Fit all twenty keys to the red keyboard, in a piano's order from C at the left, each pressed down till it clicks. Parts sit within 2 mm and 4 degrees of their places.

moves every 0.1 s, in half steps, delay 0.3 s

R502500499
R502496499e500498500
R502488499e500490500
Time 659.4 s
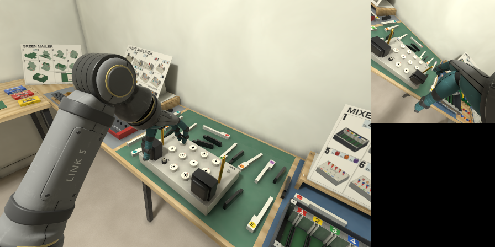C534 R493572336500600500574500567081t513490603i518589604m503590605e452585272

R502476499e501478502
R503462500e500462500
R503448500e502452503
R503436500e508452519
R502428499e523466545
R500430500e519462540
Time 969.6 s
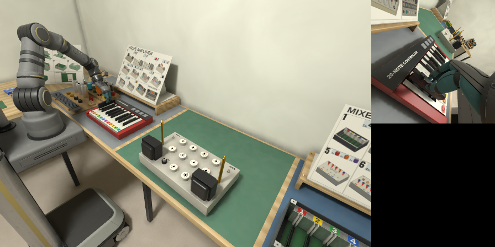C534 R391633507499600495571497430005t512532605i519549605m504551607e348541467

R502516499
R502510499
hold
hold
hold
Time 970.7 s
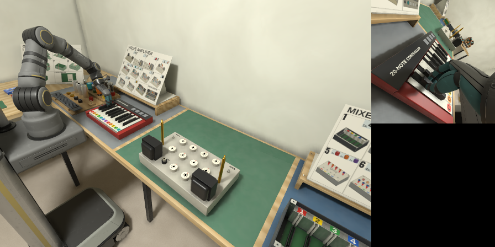C534 R392639507499600493569495428005t512532605i519549605m504551607e348544471

Rt500499500i500503500m500503500
Ri500503500m500503500
Rt501494499i500506500m500504499
Ri499504500m500502498
Ri499501500m500500498
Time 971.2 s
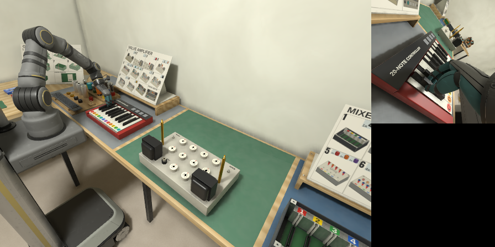C534 R391639507499600493569495428011t512529605i519552605m504554608e348544471

Rt500498500i499499500
hold
hold
Rm499499500
hold
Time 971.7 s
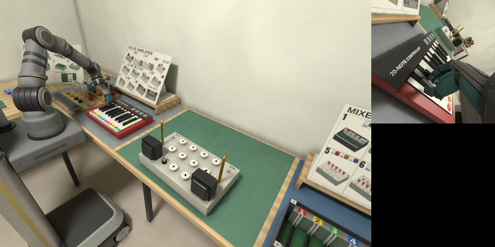C534 R391639507499600493569495428019t512524604i518555605m504555606e348544471

R500492500503498500500
R500478500504496502500
R494470499512490506500
R488474501520484510500
R486486500523482511500
R486500500520484510500
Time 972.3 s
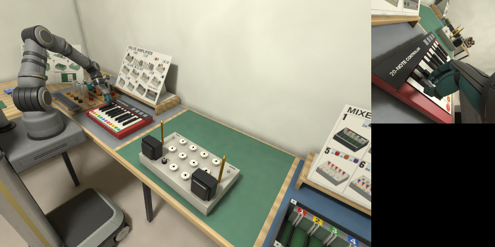C534 R391638507499600493569496428018t512524605i518555605m503554606e348543470

R488510501515488507500
R493516500
R498518501
R502518499
R502516499
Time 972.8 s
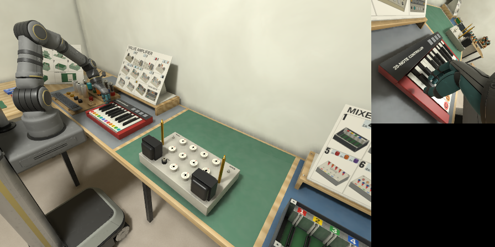C534 R389635507493600505576508436018t512524605i518555605m503554606e349538462

hold
Rm500502501
Ri499502501
R500510500500500503500m501503501
Rt500501500
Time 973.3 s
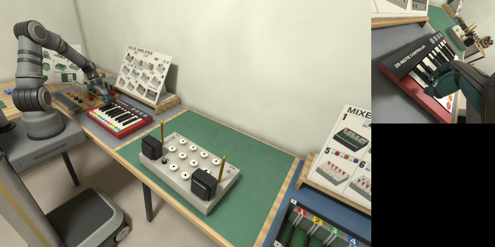C534 R388637507493600507577510437017t512524605i518553604m503553605e349538463

Ri499503502m501504501
R498510501m500504501
R498506501t500494500i500510502m500510501
R500500500500500500500t500489500i500519501m500516501
R502490499t500484500i500527499m500518500
R505478497t500484500i499533497m500523499
R499444491499496498500i500519498m500514499
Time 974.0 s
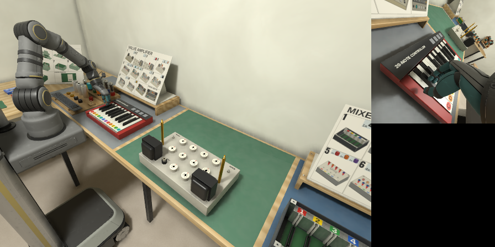C534 R388637508493599507577510437022t512522605i517554605m504558605e349538463

R485396479498486497500i500501500m499503500
R465354458495472493500i501492502m500497501
R445330434490456490500m500496500
R439344425491452487500m500498500
R449382436492458489500
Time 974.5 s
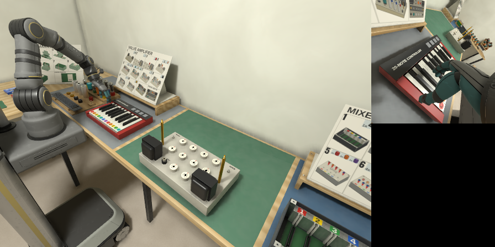C534 R387628506494600506579509440063t512504605i517581604m504579605e349535458

R467426454494472492500
hold
R495484489
hold
hold
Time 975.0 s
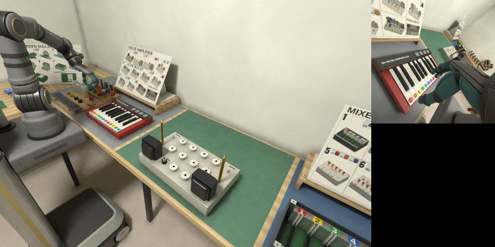C534 R378604495500600501592501462060t512503605i518576606m504576605e354527430

hold
hold
hold
hold
hold
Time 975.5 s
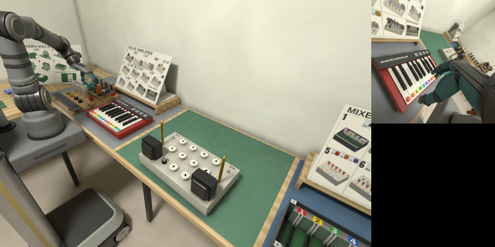C534 R377602494500600500593500463060t512503605i518576606m504576605e354527428

hold
hold
hold
hold
hold
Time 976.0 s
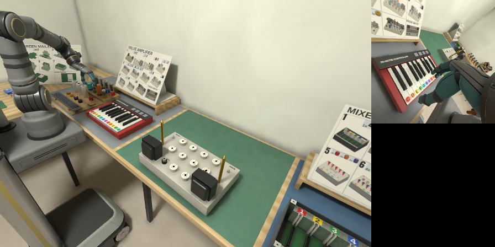C534 R377602494500600500593500463060t512503605i518576606m504576605e354527428

done
